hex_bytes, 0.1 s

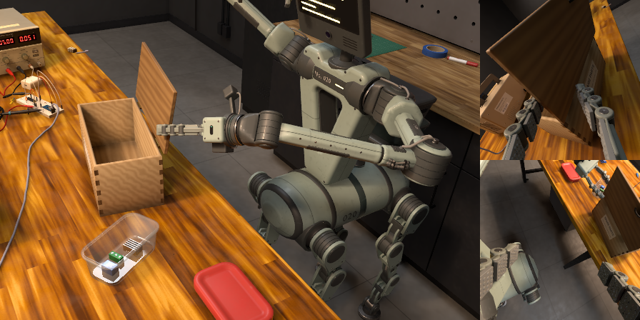R 82 382 1378, -7 77 -64, -100 -4 6, 116. L -120 561 984, -82 31 48, 57 38 73, 52. Camera 752, 3 54 84, 100 -5 0

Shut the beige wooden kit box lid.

80080080080080080000183788D7E98607DD7E18E1
